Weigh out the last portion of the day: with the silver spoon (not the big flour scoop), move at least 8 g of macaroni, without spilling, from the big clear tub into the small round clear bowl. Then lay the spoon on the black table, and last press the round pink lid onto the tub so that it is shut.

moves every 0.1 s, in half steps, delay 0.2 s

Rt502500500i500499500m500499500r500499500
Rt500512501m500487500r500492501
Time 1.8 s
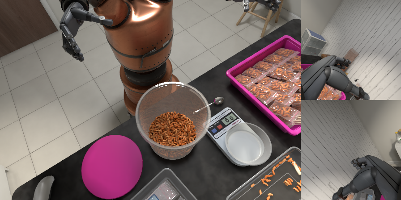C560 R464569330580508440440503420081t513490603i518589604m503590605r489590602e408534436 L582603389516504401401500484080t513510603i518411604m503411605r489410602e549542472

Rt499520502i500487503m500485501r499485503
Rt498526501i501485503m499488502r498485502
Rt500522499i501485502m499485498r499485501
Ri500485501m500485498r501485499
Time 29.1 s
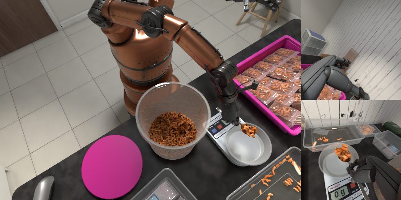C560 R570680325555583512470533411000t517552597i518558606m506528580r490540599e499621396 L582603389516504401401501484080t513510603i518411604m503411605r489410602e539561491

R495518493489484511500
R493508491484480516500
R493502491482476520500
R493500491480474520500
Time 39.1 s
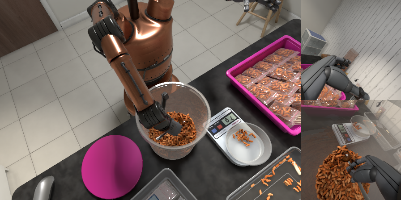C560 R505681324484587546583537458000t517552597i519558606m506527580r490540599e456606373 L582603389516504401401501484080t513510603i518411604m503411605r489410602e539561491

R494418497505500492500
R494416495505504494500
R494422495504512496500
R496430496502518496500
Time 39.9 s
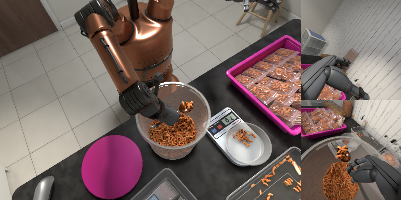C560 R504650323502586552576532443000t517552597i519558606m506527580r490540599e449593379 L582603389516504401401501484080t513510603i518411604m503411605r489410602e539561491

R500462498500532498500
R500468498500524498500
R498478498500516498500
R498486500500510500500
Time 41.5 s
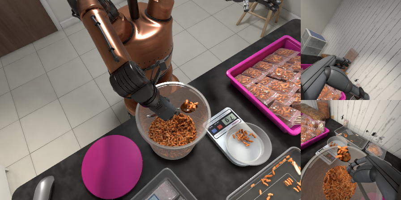C560 R504640322517585549558531425000t517552597i519558606m506527580r490540599e447584385 L582603389516504401401501484080t513510603i518411604m503411605r489410602e539561491

hold
hold
hold
hold
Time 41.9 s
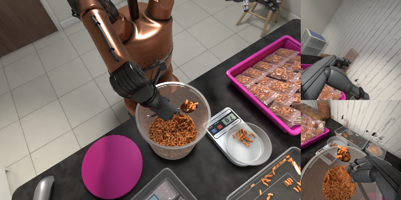C560 R504640322517585549558531425000t517552597i519558606m506527580r490540599e447584385 L582603389516504401401501484080t513510603i518411604m503411605r489410602e539561491

hold
hold
hold
hold
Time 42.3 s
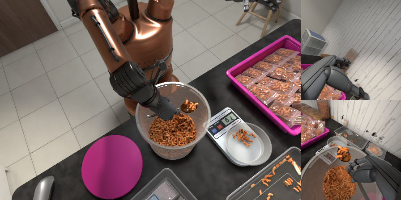C560 R504640322517585549558531425000t517552597i519558606m506527580r490540599e447584385 L582603389516504401401501484080t513510603i518411604m503411605r489410602e539561491

hold
hold
hold
hold
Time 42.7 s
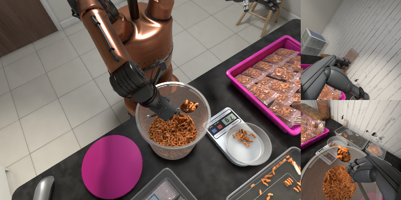C560 R504640322517585549558531425000t517552597i519558606m506527580r490540599e447584385 L582603389516504401401501484080t513510603i518411604m503411605r489410602e539561491

hold
hold
hold
hold
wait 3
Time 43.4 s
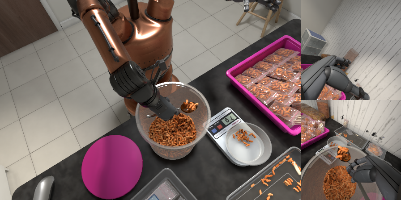C560 R504640322517585549558531425000t517552597i519558606m506527580r490540599e447584385 L582603389516504401401501484080t513510603i518411604m503411605r489410602e539561491

hold
hold
hold
hold
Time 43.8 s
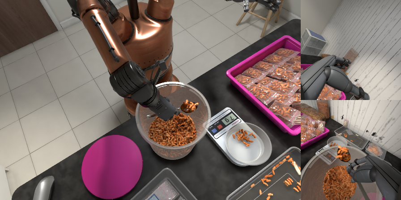C560 R504640322517585549558531425000t517552597i519558606m506527580r490540599e447584385 L582603389516504401401501484080t513510603i518411604m503411605r489410602e539561491

hold
hold
hold
hold
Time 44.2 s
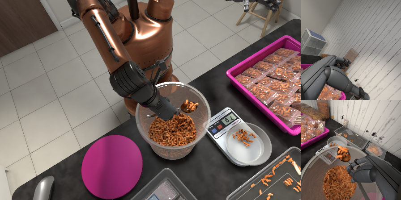C560 R504640322517585549558531425000t517552597i519558606m506527580r490540599e447584385 L582603389516504401401501484080t513510603i518411604m503411605r489410602e539561491

hold
hold
hold
hold
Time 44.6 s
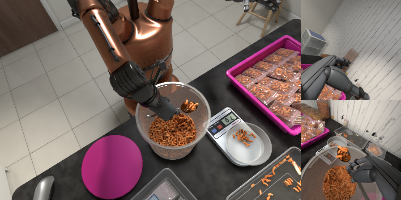C560 R504640322517585549558531425000t517552597i519558606m506527580r490540599e447584385 L582603389516504401401501484080t513510603i518411604m503411605r489410602e539561491

hold
hold
hold
hold
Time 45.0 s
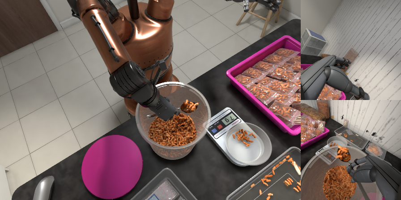C560 R504640322517585549558531425000t517552597i519558606m506527580r490540599e447584385 L582603389516504401401501484080t513510603i518411604m503411605r489410602e539561491

hold
hold
hold
hold
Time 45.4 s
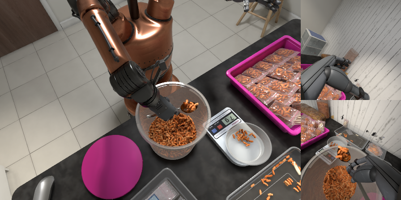C560 R504640322517585549558531425000t517552597i519558606m506527580r490540599e447584385 L582603389516504401401501484080t513510603i518411604m503411605r489410602e539561491

hold
hold
hold
hold
